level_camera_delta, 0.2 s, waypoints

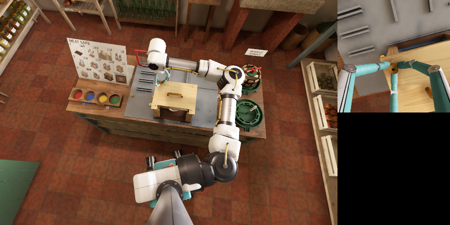R -60 860 536, -1 100 0, 59 1 -80, 15, tips 0 -15 199, 12 7 199, -11 7 198. Base. Camera 1071, 0 93 36, 100 0 0

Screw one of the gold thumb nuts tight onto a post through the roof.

R500499499499574500485t500517494i481487491m517487492 B500500500
